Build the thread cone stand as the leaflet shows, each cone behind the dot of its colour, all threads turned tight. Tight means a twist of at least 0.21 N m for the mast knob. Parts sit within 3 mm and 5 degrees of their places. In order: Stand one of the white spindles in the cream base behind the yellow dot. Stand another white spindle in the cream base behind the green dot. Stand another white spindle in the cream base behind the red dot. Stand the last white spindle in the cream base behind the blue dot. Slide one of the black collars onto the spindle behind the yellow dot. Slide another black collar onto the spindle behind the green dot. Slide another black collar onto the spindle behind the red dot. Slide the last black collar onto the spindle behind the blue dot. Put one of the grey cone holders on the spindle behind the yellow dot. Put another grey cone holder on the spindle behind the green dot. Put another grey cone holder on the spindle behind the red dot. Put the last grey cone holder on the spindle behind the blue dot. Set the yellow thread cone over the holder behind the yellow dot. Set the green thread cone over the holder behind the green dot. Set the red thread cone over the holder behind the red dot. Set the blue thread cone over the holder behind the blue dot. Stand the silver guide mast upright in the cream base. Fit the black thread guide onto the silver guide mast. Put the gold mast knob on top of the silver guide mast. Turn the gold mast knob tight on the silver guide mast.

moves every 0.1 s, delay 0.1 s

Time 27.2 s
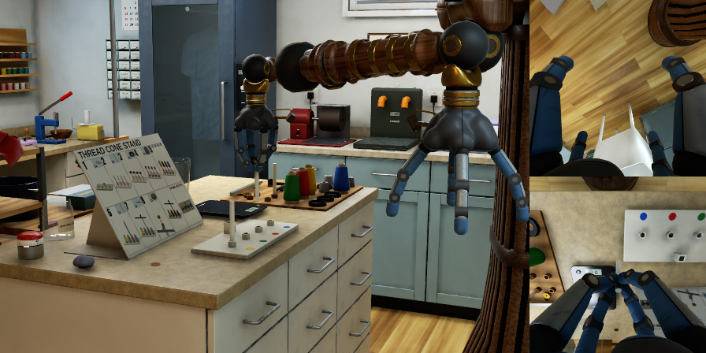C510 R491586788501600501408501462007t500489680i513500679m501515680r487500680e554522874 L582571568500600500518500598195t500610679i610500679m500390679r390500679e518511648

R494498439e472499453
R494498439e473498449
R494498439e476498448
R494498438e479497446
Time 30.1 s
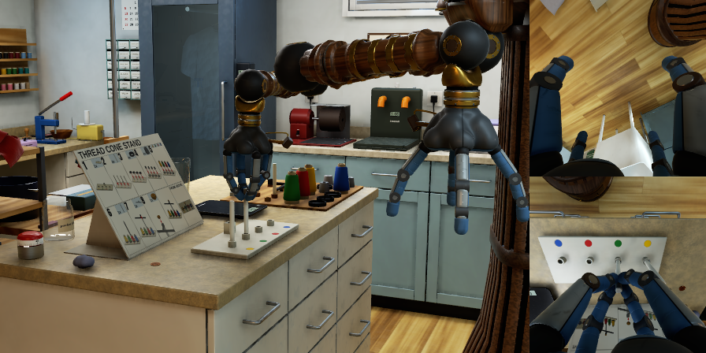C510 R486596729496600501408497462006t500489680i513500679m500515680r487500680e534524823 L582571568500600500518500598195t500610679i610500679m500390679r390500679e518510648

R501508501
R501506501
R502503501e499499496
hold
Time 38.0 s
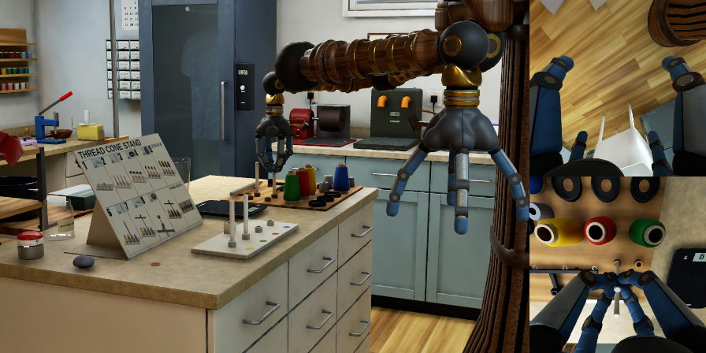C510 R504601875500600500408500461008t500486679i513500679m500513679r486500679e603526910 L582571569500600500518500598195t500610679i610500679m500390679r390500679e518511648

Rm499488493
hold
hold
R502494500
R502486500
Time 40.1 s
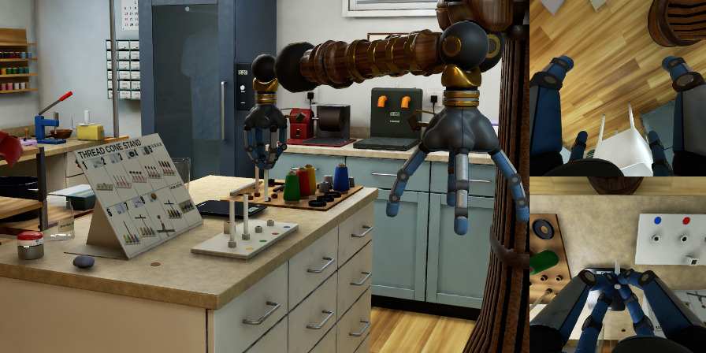C510 R497586797500600501408501461007t500487679i513500678m500513679r487500678e559522880 L582571568500600500518500598195t500610679i610500679m500390679r390500679e518511648

R495498436e467500452
R495498436e470500450
R495498441e475501452
R496500448r511499493e480500456
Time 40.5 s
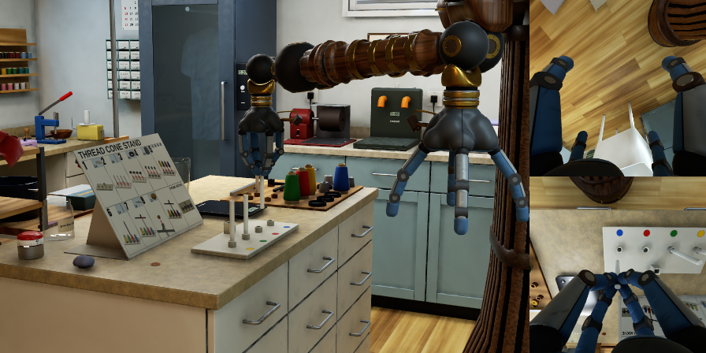C510 R494586768501600501408501461007t500487679i513500678m500513679r487500678e544521859 L582571568500600500518500598195t500610679i610500679m500390679r390500679e518511648

R498506462e487503467
R499511475e493506478
R500513488
R500511497
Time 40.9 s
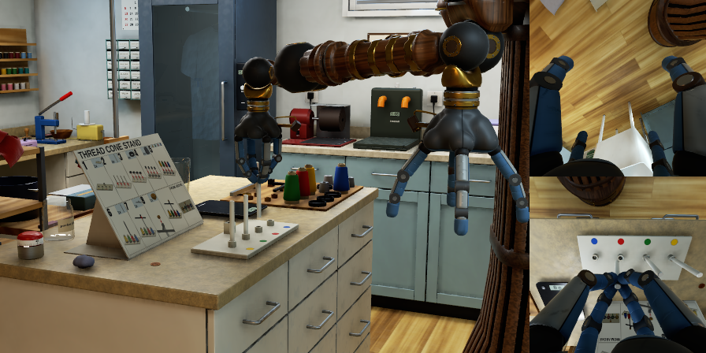C510 R493589749501600501408501461007t500487679i513500678m500513679r487500678e538522843 L582571568500600500518500598195t500610679i610500679m500390679r390500679e518511648

R500506501
hold
hold
Rt500509495m502490495r510499495
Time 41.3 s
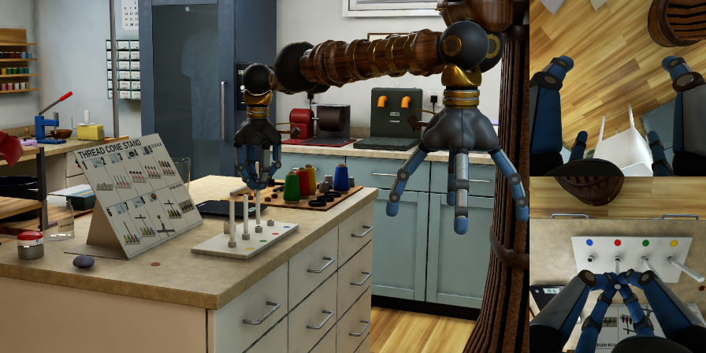C510 R492592748500600500408500461007t500487679i513500678m500513679r487500678e538524842 L582571568500600500518500598195t500610679i610500679m500390679r390500679e518511648

R502500501
R502500502
R502500502t500506496i492500495m502493496r507499496
R502499502
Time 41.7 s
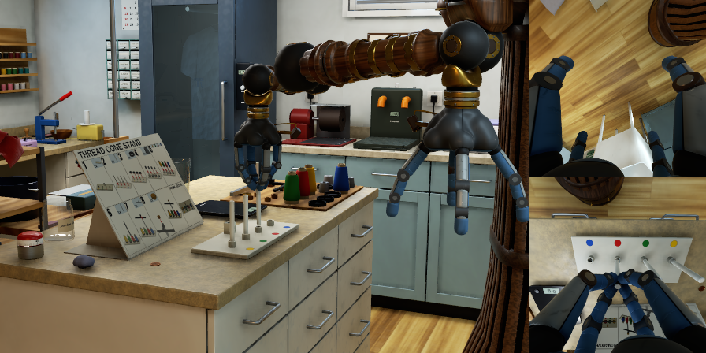C510 R493592748500600500408500461007t500487679i513500678m500513679r487500678e538524843 L582571568500600500518500598195t500610679i610500679m500390679r390500679e518511648

R502499501
hold
hold
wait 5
R502503501499501502500
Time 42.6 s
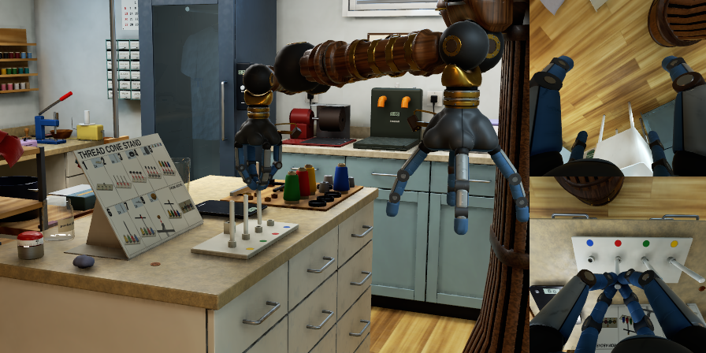C510 R493592749500600500408500461007t500486678i514500678m501513679r487500678e538524843 L582571568500600500518500598195t500610679i610500679m500390679r390500679e518511648

R502506501498501503500
R502508501
R502508501499499502500
R502508501
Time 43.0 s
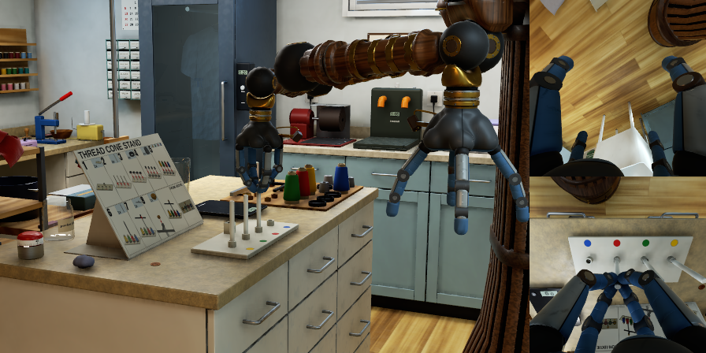C510 R493595749498600499408497462007t500486678i514500678m501513679r487500678e539526844 L582571568500600500518500598195t500610679i610500679m500390679r390500679e518511648

R501508501
R501508500
R501507500
R502507501t500507497i491501496m501492496r508498496
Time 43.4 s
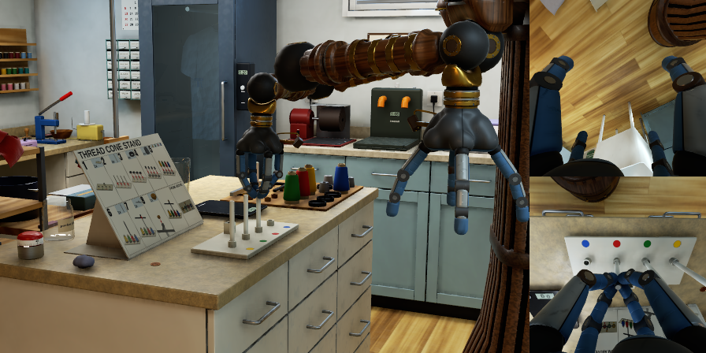C510 R493598749496600498408496461007t500487678i513500678m501513679r487500678e540528845 L582571568500600500518500598195t500610679i610500679m500390679r390500679e518510648

Ri490500495m500490495r509498495
Rt500508496i489500494m500489494r510498494
Rr510499495
Rt500506497i492500496m500491496r508499496
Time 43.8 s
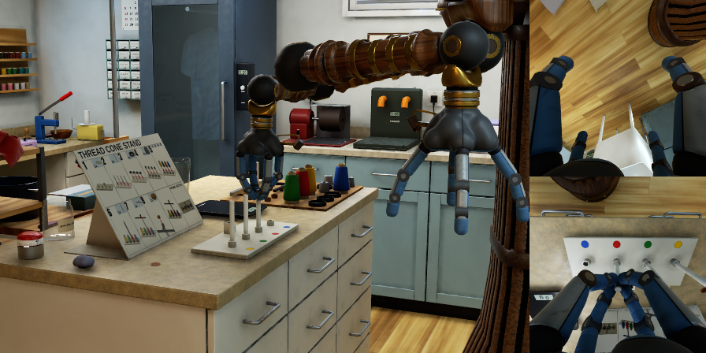C510 R493599749496600498408496461007t500487678i513500678m501514679r487500678e540529845 L582571568500600500518500598195t500610679i610500679m500390679r390500679e518511648

Rt500502499i497500499m500497499r503500499
Rt500499500i501500500m500501500r499500500
Rt500499500i501500500m500501500r499500500
Rt500498500i502500500m500502500r498500500
Rt500497500i502500500m500502500r498500500
Rt500494500i506500500m500506499r494500500
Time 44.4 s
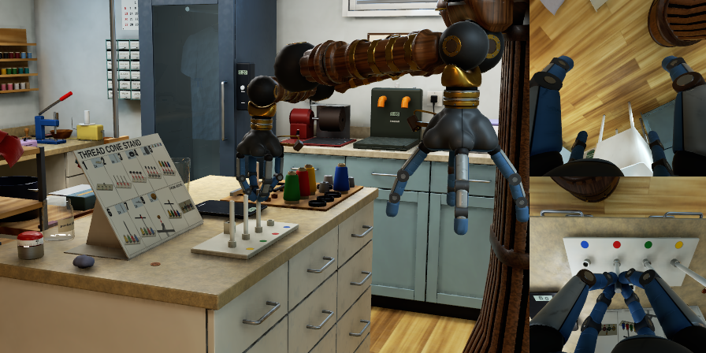C510 R493600749496600498408496461011t500485678i515500678m501516680r485500678e540529845 L582571568500600500518500598195t500610679i610500679m500390679r390500679e518511648

Rt500492500i507500500m499508499r493500500
hold
Ri504500501r496500501
R501498501
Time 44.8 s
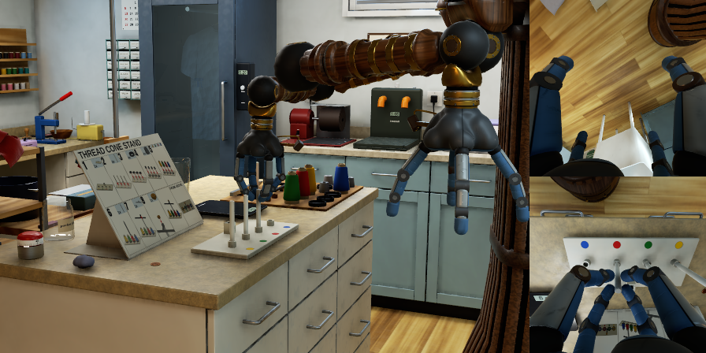C510 R493600749496600498408496461026t500477678i521500678m501522678r479500678e540529845 L582571568500600500518500598195t500610679i610500679m500390679r390500679e518510648

R501493501e498494499
R501488501
R501481502
R502477506
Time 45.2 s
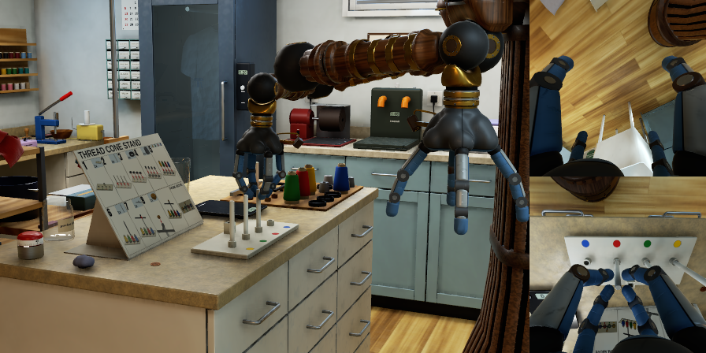C510 R493597749496600498408496461028t500477678i523500679m500524678r477500679e540527845 L582571568500600500518500598195t500610679i610500679m500390679r390500679e518510648

R501482517
R501492529e507495520
R501497543500501499500e513498530
R501497555e518499537
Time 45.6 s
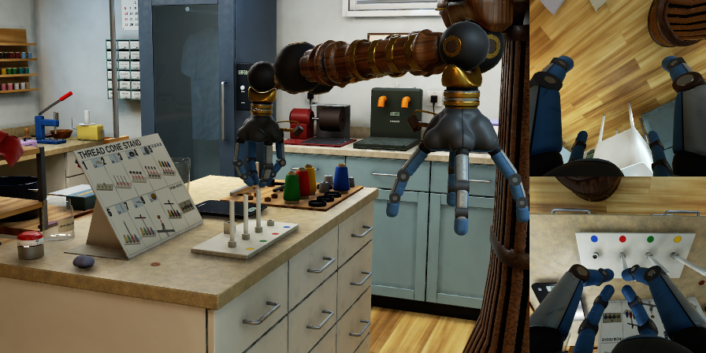C510 R493590755496600498408496461028t500477678i523500679m500524678r477500679e541524851 L582571568500600500518500598195t500610679i610500679m500390679r390500679e518510648

R501497562500500499500e523499542
R501497565e525498541
R500497566501500499500e527497539
R500497565e528498536
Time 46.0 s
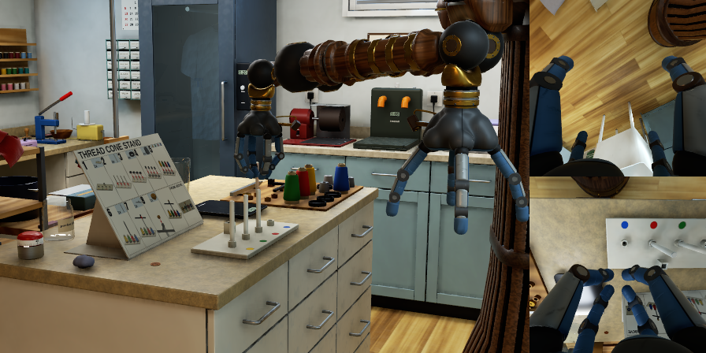C510 R492589782497600498408496462028t500477678i523500679m500524678r477500679e552523871 L582571568500600500518500598195t500610679i610500679m500390679r390500679e518511648

R500497565e529497534
R501498566e529495532
R501497567501500499500e529495529
R500497567e527494525
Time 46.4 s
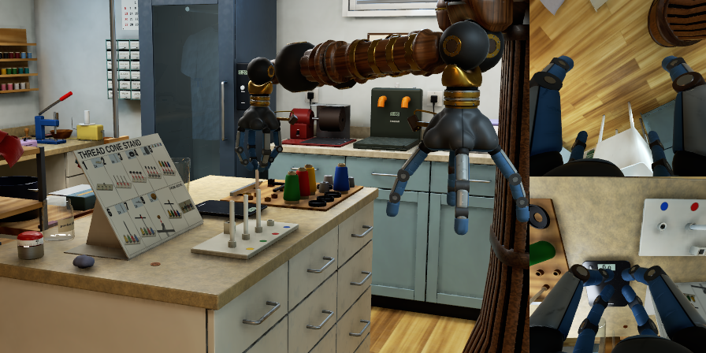C510 R492589810497600498408497462028t500477678i523500679m500524678r477500679e566522888 L582571568500600500518500598195t500610679i610500679m500390679r390500679e518511648

R500497566e527494523
R501497565e527495521
R501497566e523495517
R501497566501500499500e522494515
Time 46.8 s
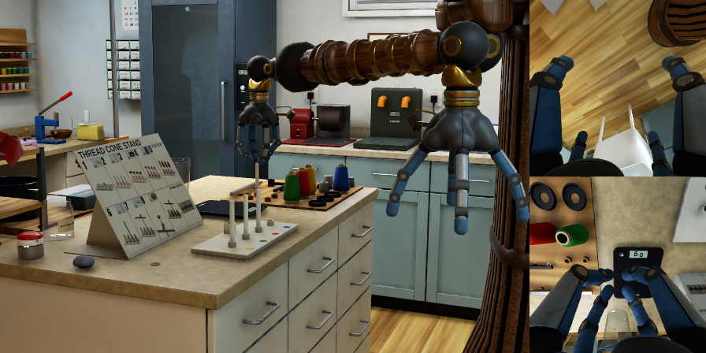C510 R491588840498600499408498461028t500477678i523500679m500524678r477500679e579520899 L582571568500600500518500598195t500610679i610500679m500390679r390500679e518511648

R500497565e519496512
R500497562e516494510
R501498552
R501498541501501500500
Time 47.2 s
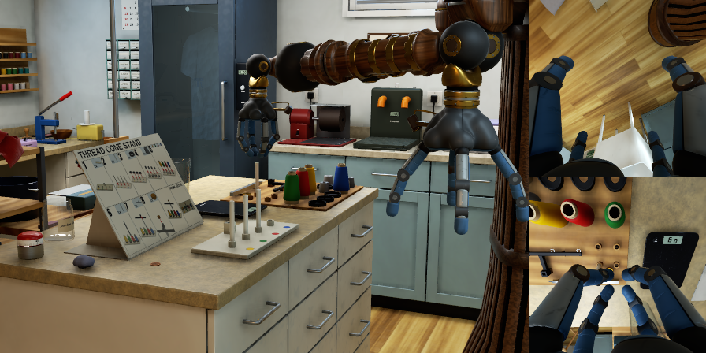C510 R490586868499600499408499461028t500477678i523500679m500524678r477500679e589517906 L582571568500600500518500598195t500610679i610500679m500390679r390500679e518511648

R501499528
R501499516501500500500
R501499507
hold
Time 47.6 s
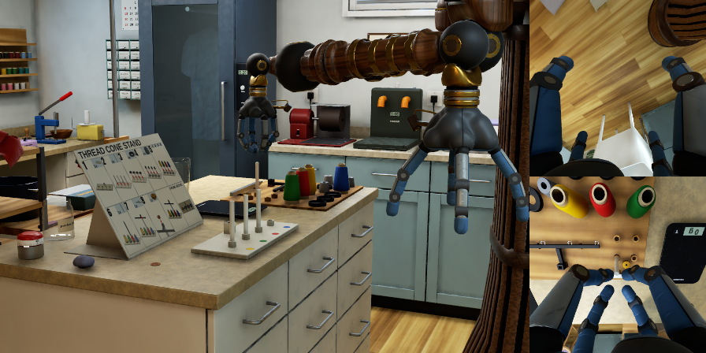C510 R490586882500600499408499462028t500477678i523500679m500524678r477500679e592517908 L582571569500600500518500598195t500610679i610500679m500390679r390500679e518511648

hold
hold
hold
hold
R500499499
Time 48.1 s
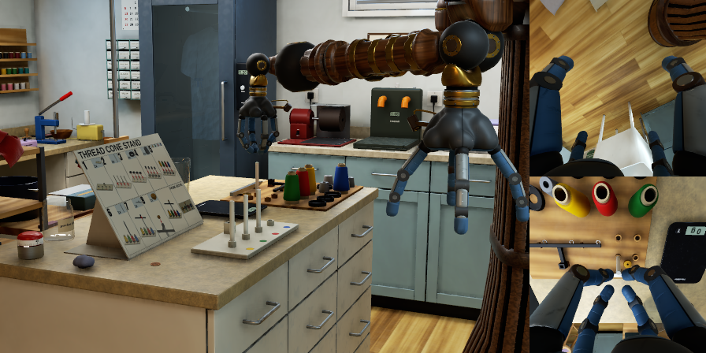C510 R490586882500600500408500462028t500477678i523500679m500524678r477500679e592517908 L582571569500600500518500598195t500610679i610500679m500390679r390500679e518511648

hold
hold
hold
R501503500
R500508499
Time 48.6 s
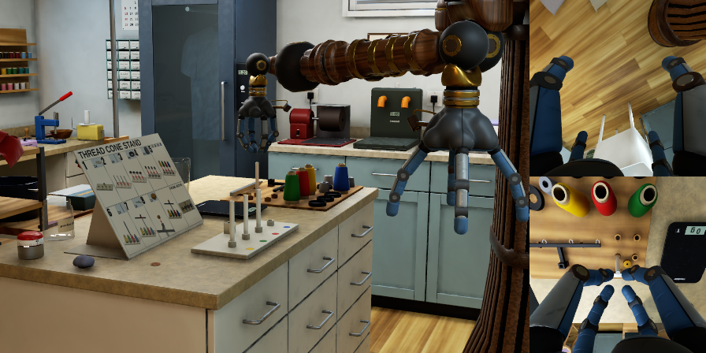C510 R490586882500600500408500462028t500477678i523500679m500524678r477500679e592517907 L582571569500600500518500598195t500610679i610500679m500390679r390500679e518511648

R500516499e496506497
R500523499
R500524500
R500522500
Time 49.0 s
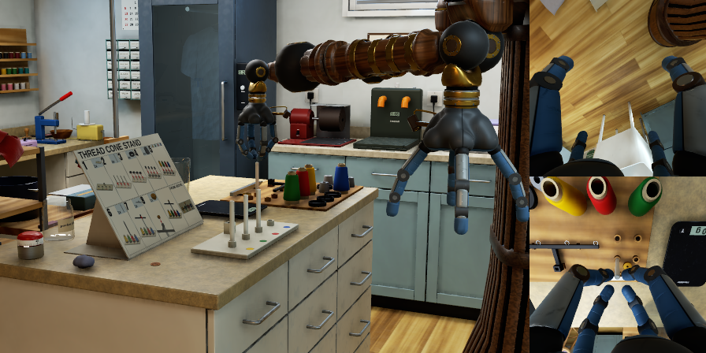C510 R489593882500600499408500462028t500477678i523500679m500524678r477500679e592519907 L582571568500600500518500598195t500610679i610500679m500390679r390500679e518511648

R501517500
R502511500
hold
R501500500
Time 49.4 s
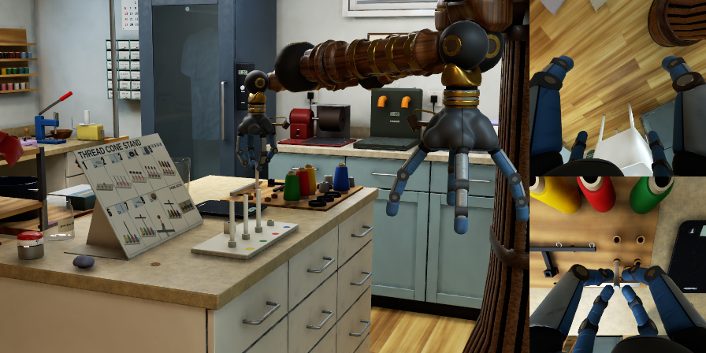C510 R489601882500600500408500462028t500477678i523500679m500524678r477500679e592524906 L582571569500600500518500598195t500610679i610500679m500390679r390500679e518511648

hold
Rt500504501i495500500m500496501r505500500
hold
Rt500505500i494500500m500495500r506500500
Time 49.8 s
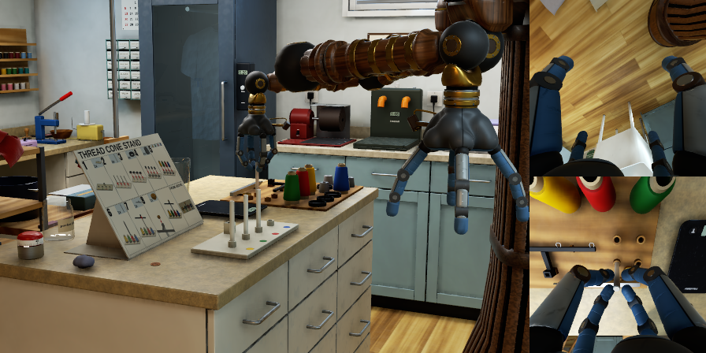C510 R489601882500600500408500462025t500479679i521500679m500523679r479500679e592524906 L582571568500600500518500598195t500610679i610500679m500390679r390500679e518511648

Rt500506500i494500500m500494500r506500500
Rt500506500i494500500m500494500r506500500
Rt500505500i494500500m500494500r506500500
Rt500506499i494500499m500493499r507500499
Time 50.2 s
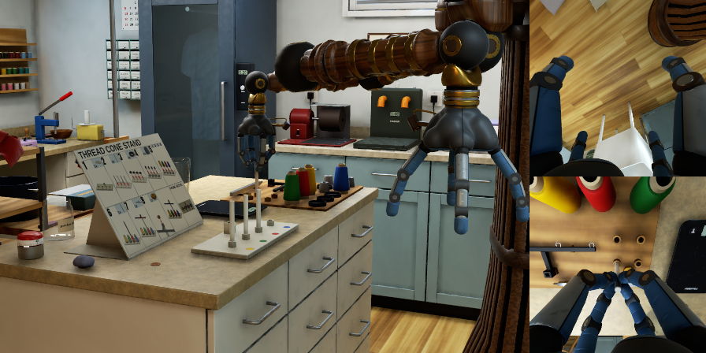C510 R489601882500600500408500462011t500486679i515500680m500516680r485500680e592524906 L582571569500600500518500598195t500610679i610500679m500390679r390500679e518511648

Rt500501499i499500499m500495499r502500499
Rt500504498i493500496m500494496r507500496
Rt500507496i488500493m500490493r511500493
R501500500t500510495i485500492m499487492r514500492
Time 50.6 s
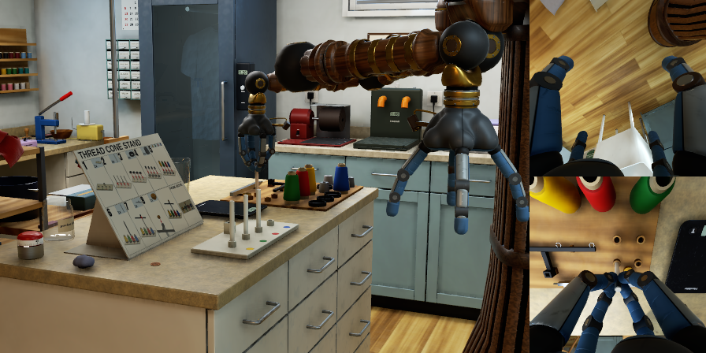C510 R489601882500600500408500462008t500487679i514500680m501514680r487500680e592524906 L582571568500600500518500598195t500610679i610500679m500390679r390500679e518511648

Rt500509495r514500492
hold
Rm500488493
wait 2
R501494500
R501488500
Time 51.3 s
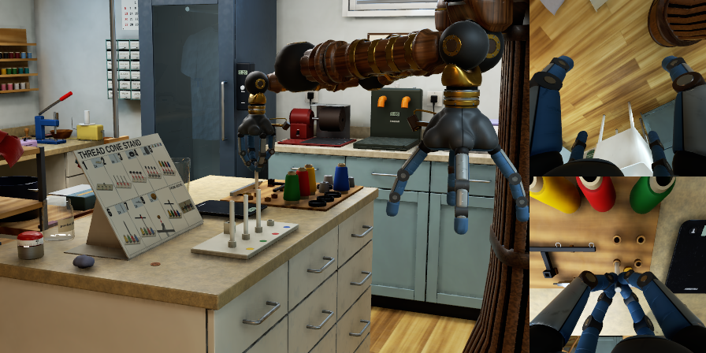C510 R489601882500600500408500462007t500488679i513500679m500514679r487500680e592524906 L582571569500600500518500598195t500610679i610500679m500390679r390500679e518511648

R502478499e496487501
R502471496e497483502
R502472487e494485500
R503479476
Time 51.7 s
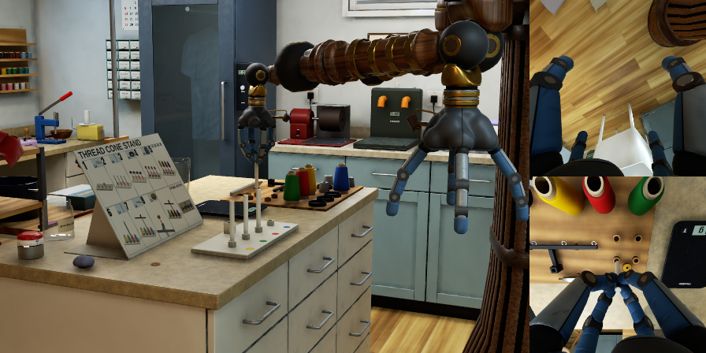C510 R489593881499600500408499462007t500488679i513500679m500514679r487500680e592519907 L582571569500600500518500598195t500610679i610500679m500390679r390500679e518511648

R504487463
R505495452
R506499444e481503489
R506499440e478501487
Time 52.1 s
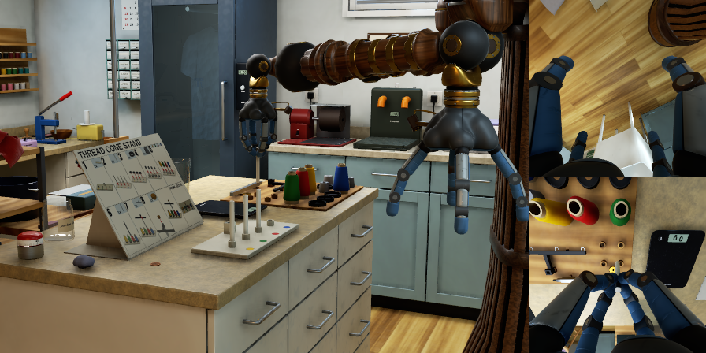C510 R491587865499600500408499462007t500488679i513500679m500514679r487500680e588518905 L582571569500600500518500598195t500610679i610500679m500390679r390500679e518511648

R506498439e475503484
R507499439e474505482
R507499439e473506480
R506498440e472506478
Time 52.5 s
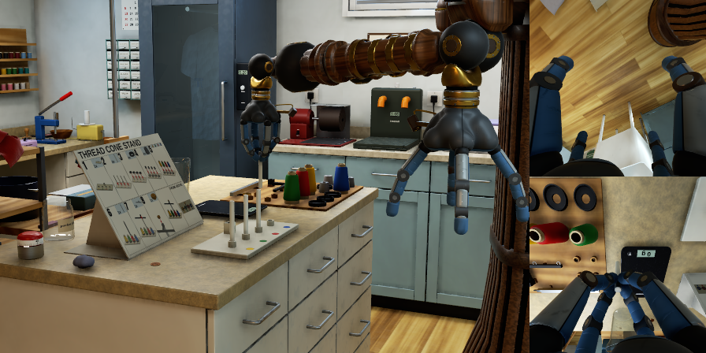C510 R494586838499600500408500462007t500488679i513500679m500514679r487500680e579519899 L582571568500600500518500598195t500610679i610500679m500390679r390500679e518511648

R506498440e470504475
R507499439e469504472
R507499439e469504470
R506499440e469502468
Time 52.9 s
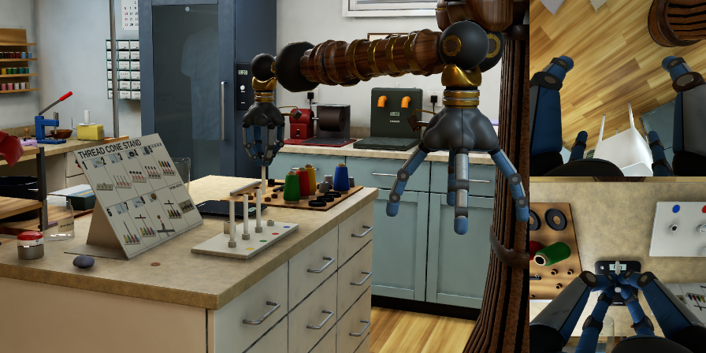C510 R496586811500600500408500462007t500488679i513500679m500514679r487500680e566520889 L582571568500600500518500598195t500610679i610500679m500390679r390500679e518511648

R506498440e469502465
R507498442e471504463
R506499448e474502464
R505501455
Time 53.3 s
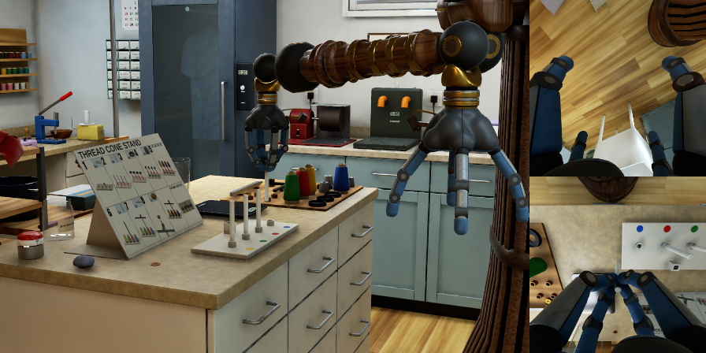C510 R499586784500600500408500462007t500488679i513500679m500514679r487500680e553521873 L582571568500600500518500598195t500610679i610500679m500390679r390500679e518511648

R505506467
R504512479
R502513491
R501511498
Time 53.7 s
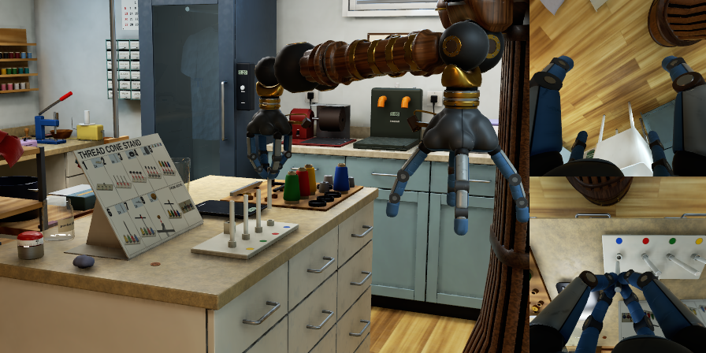C510 R501589768500600500408500462007t500488679i513500679m500514679r487500680e547523862 L582571568500600500518500598195t500610679i610500679m500390679r390500679e518511648

hold
R502501501
hold
hold
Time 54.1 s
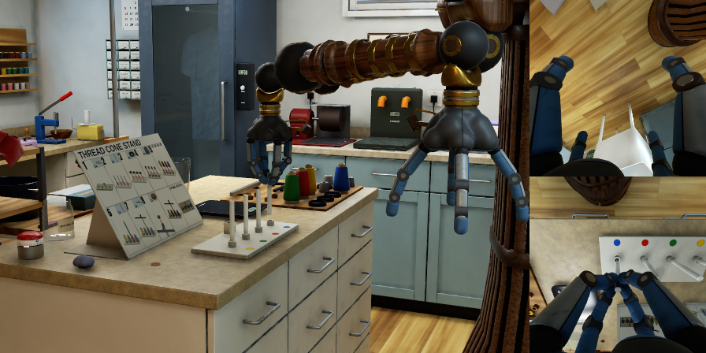C510 R501592768500600500408500462007t500488679i513500679m500514679r487500680e547525862 L582571568500600500518500598195t500610679i610500679m500390679r390500679e518511648

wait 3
R501499502
hold
Ri486499492m500489494r514499492
R502499501
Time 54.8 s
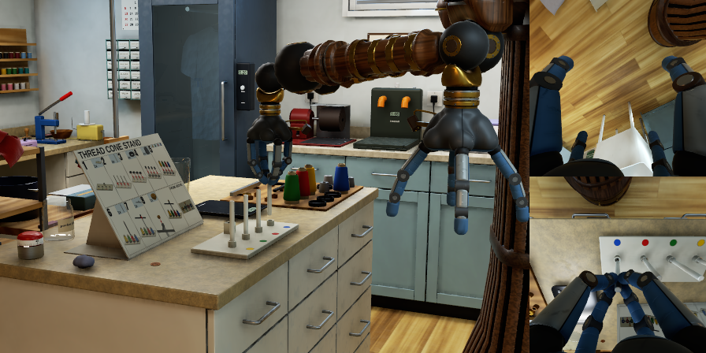C510 R501592768500600500408500462007t500488679i513500679m500514679r487500680e547525862 L582571568500600500518500598195t500610679i610500679m500390679r390500679e518511648

hold
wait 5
R502503501500500503500
R503506502501500506500
R504508503501500506500
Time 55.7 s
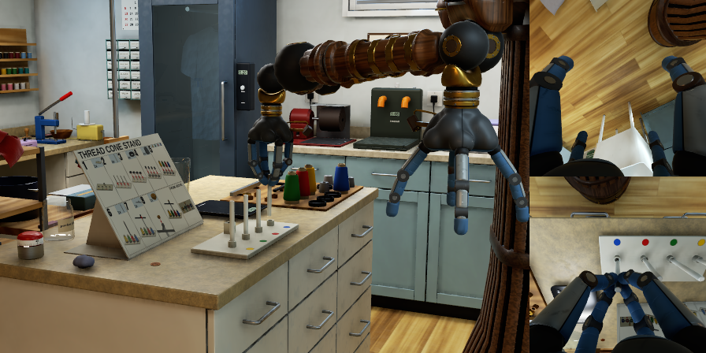C510 R501593768497600500408497462007t500488679i513500679m500514679r487500680e547526862 L582571568500600500518500598195t500610679i610500679m500390679r390500679e518511648

R504508502500500504500e502502502
R502509501
R501509501500500501500
R501511501
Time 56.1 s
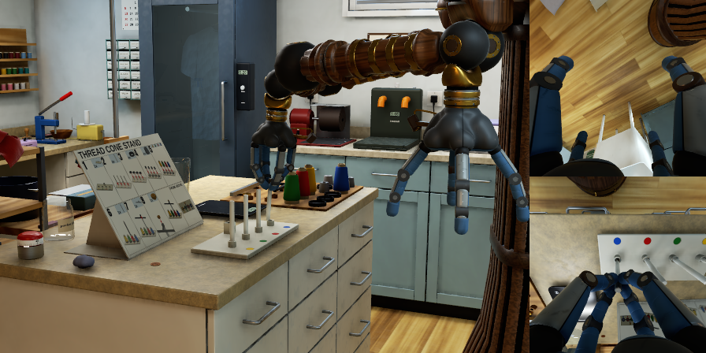C510 R501596768492600500408492462007t500488679i513500679m500514679r487500679e549527864 L582571568500600500518500598195t500610679i610500679m500390679r390500679e518510648

R501514501m500487493r513500493
R501513502
hold
hold
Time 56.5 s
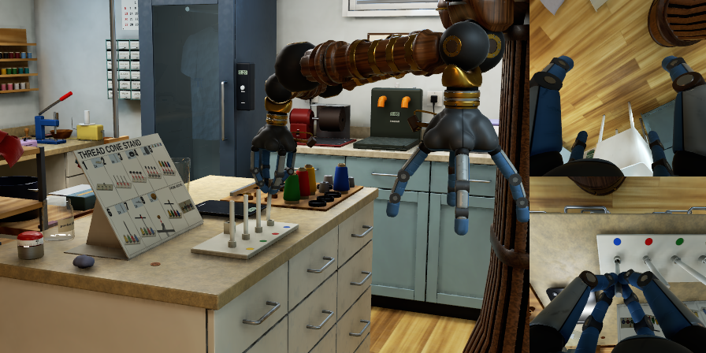C510 R501599768491600501408492462007t500488679i513500679m500514679r487500679e549528864 L582571568500600500518500598195t500610679i610500679m500390679r390500679e518511648

hold
R502501501
R502496501
R501489501i487501492r514500492
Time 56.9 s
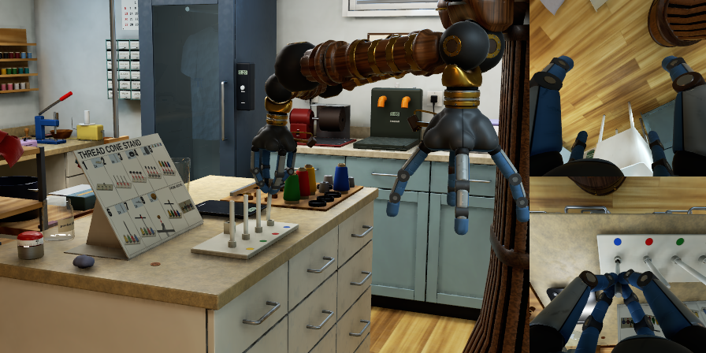C510 R501598769491600501408492462007t500488679i513500679m500514679r487500679e549528864 L582571568500600500518500598195t500610679i610500679m500390679r390500679e518511648

R501483500
R502485500
R502490501e497492499
R501494501
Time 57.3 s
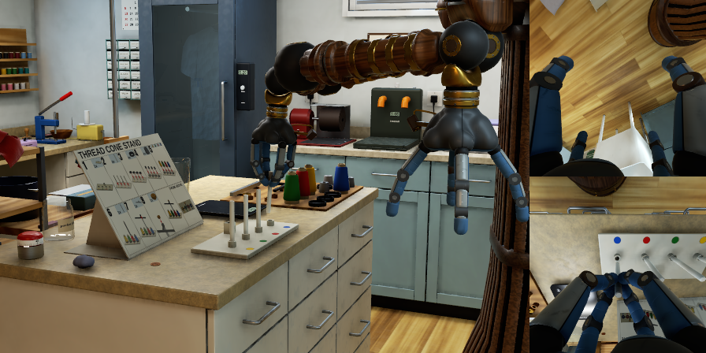C510 R501593768491600500408492462007t500488679i513500679m500514679r487500679e549526864 L582571568500600500518500598195t500610679i610500679m500390679r390500679e518511648

hold
hold
hold
hold
hold
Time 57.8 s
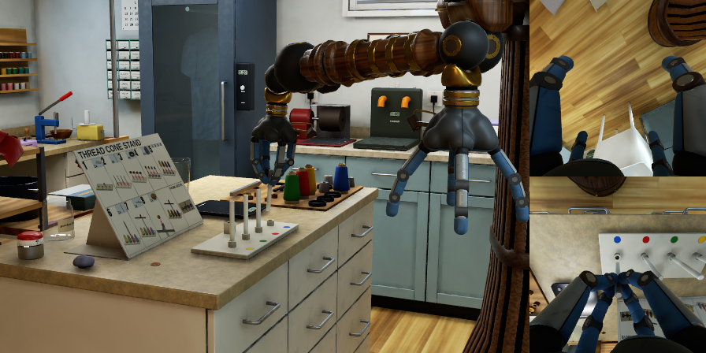C510 R501592768492600501408492462007t500488679i513500679m500514679r487500679e548524864 L582571568500600500518500598195t500610679i610500679m500390679r390500679e518511648

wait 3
R500502501499500496500
R500506500498500492500
R500508500498500492500
R500509500498500494500
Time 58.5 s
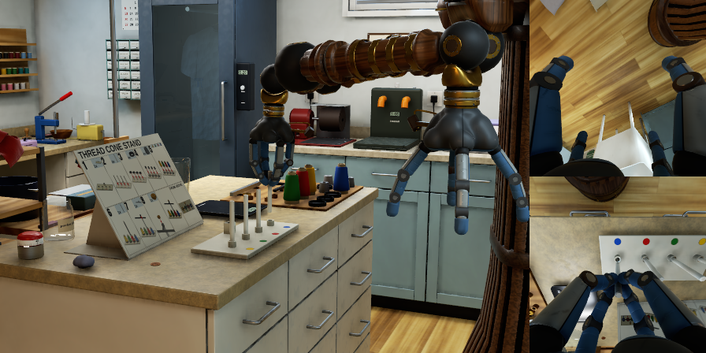C510 R501594768499600499408499462007t500488679i513500679m500514679r487500679e548526863 L582571568500600500518500598195t500610679i610500679m500390679r390500679e518511648

R501509501
R502509501
R501509501
R501508501
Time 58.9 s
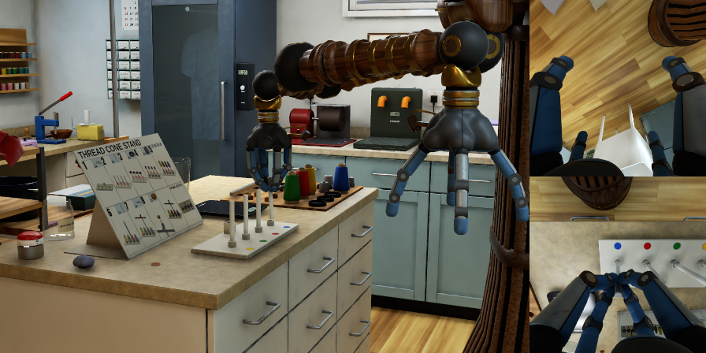C510 R501598768503600498408502462007t500488679i513500679m500514679r487500679e548529862 L582571568500600500518500598195t500610679i610500679m500390679r390500679e518511648

hold
hold
hold
R502501501i487501494
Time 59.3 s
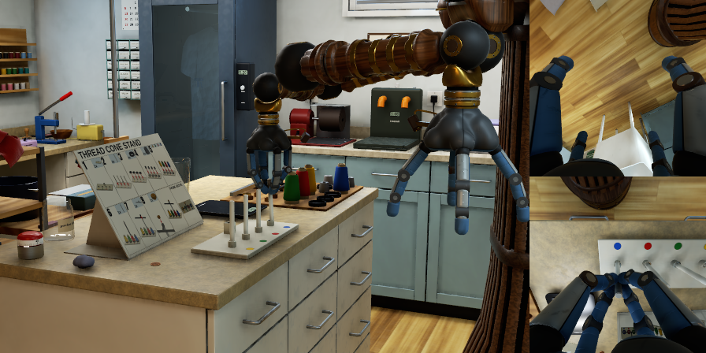C510 R501599768503600497408502462007t500488679i513500679m500514679r487500679e548529862 L582571568500600500518500598195t500610679i610500679m500390679r390500679e518511648

R502497501
R501490501
R501483501e496489498
R502484500
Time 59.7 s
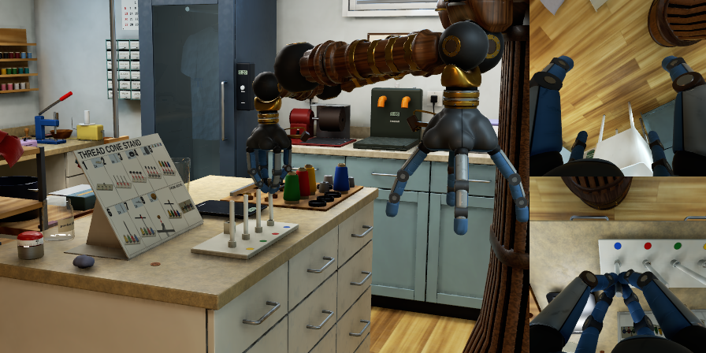C510 R501597768503600498408502462007t500488679i513500680m501514679r487500679e548529862 L582571568500600500518500598195t500610679i610500679m500390679r390500679e518511648

R502490501
R501495501
hold
hold
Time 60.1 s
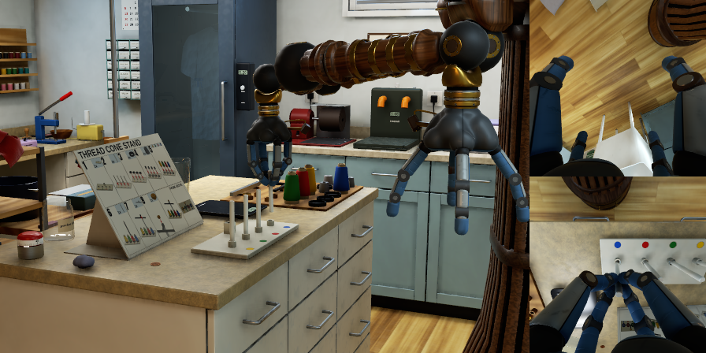C510 R501592768503600498408502462007t500488679i513500680m501514679r487500679e548526863 L582571568500600500518500598195t500610679i610500679m500390679r390500679e518511648

hold
hold
Ri486502492
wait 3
R502502502499500502500
